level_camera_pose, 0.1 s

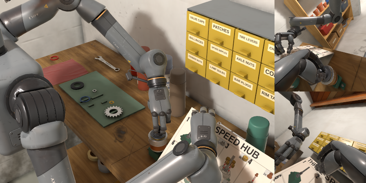R 150 649 815, 16 56 81, 8 -83 55, 12, tips 17 32 124, 25 61 124, 6 61 124, -14 61 121. L 31 748 930, 2 100 -1, -16 1 99, 17, tips 18 -31 123, 25 -62 123, 6 -66 124, -14 -42 57. Base. Camera 1780, -3 54 84, 100 5 0
R537662454516556581508417555012t500500500i500500500m500500500r500500500 L508687482502600499484501599017t500500500i500500500m500500500r500500500 B500500500

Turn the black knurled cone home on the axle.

R537662454516556581508417555013m500499500 L508687483500600499501501600014t500500499m500501499r500501501
